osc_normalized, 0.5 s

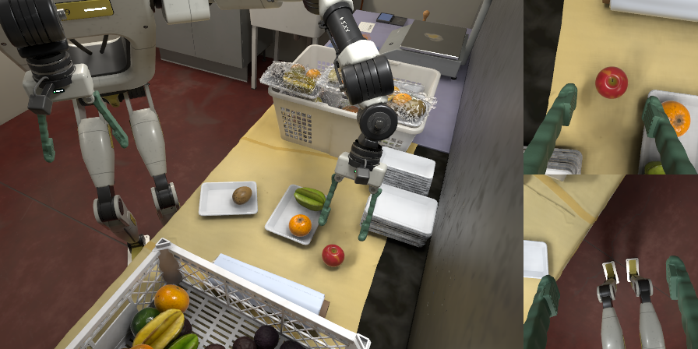R 512 14 1077, 0 0 -100, 0 -100 0, 124. L 716 507 880, 29 -29 -91, -71 -70 0, 78. Camera 1147 177 1533, -69 22 -69, 30 95 0

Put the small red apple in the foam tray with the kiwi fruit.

[0.000, 0.001, 0.000, 0.000, 0.000, 0.000, -1.00, 0.092, -0.106, -0.343, 0.000, 0.000, 0.000, -0.21]
